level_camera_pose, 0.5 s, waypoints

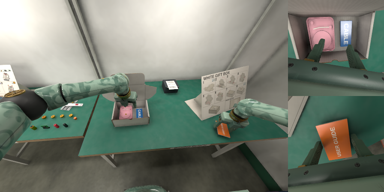R 488 560 285, -1 100 0, 94 1 -33, 71. L -86 455 381, 10 97 21, 98 -7 -17, 54. Base. Camera 587, 0 70 71, 100 0 0
R622640321499600500594501467071 L479614345510597521598493483054 B500500500

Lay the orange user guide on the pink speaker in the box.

L446609346541588523568487428045
